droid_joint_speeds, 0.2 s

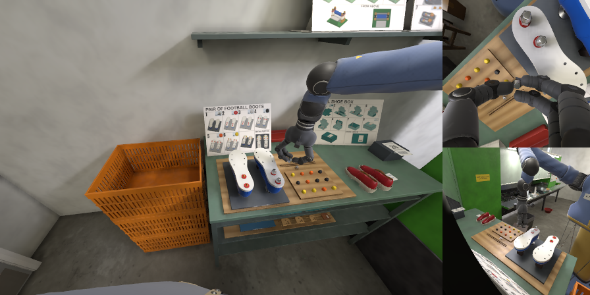R joints 118 28 -115 112 -71 18 95, 701 -88 165, 1 0 -100, 23 97 0, 6, tips 0 -17 158, 15 17 160, -15 7 158. Torso joints 663. Base. Camera 136 27 639, 72 29 -64, 37 -93 0

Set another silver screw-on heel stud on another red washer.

[0.02, -0.19, 0.16, 0.29, 0.05, -0.01, 0.10, 1.00, 0.000, 0.000, 0.000, 0.000, 0.000, 0.000, 0.000, 0.000, 0.000, -0.003, 0.000, 0.000, 0.00]
